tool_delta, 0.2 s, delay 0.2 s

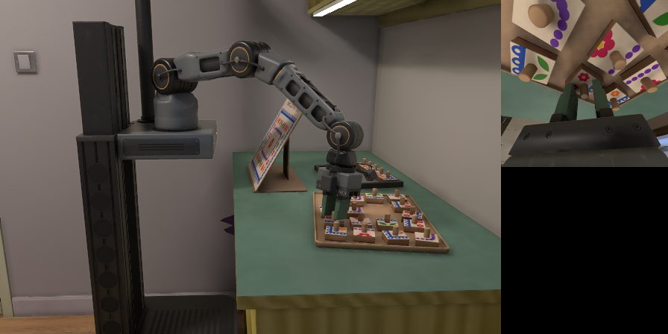R 204 363 997, -11 99 -9, 62 0 -78, 27. Base. Camera 406, 0 24 97, 100 0 0

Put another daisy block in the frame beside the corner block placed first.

R500500500500500500473 B500500500
